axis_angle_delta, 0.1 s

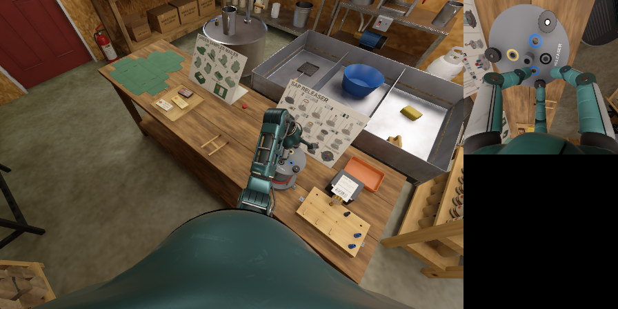R 543 -192 243, 4 -2 -100, -42 91 -4, 38, tips 0 -27 152, 24 14 152, -24 14 152. Base. Head 1 57. Camera 100 2 900, 54 1 -84, 3 -100 0

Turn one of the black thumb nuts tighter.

position: 1.2 1.4 -0.1; rotation: 0.00 0.05 1.00 13.8; thumb: 0.0 0.1 0.0; index: 0.0 0.0 0.0; middle: 0.0 0.0 0.0
base: 0.0 0.0 0.0
